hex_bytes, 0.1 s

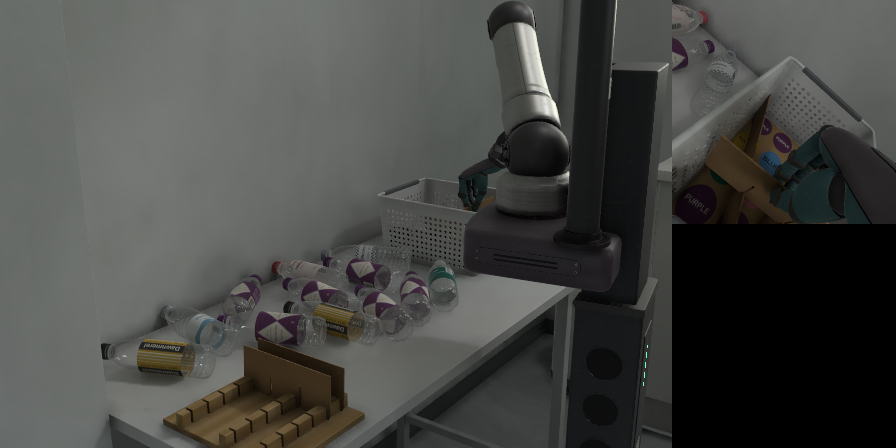R 337 554 1959, -3 100 -1, -85 -2 53, 0, tips 15 40 125, 22 53 126, 4 52 125, -13 49 122, -27 49 109. Base. Camera 1453, -1 29 96, 100 2 0

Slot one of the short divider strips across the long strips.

7FB808838800800800FFF800800800800800800800800800800800800800800800800800800
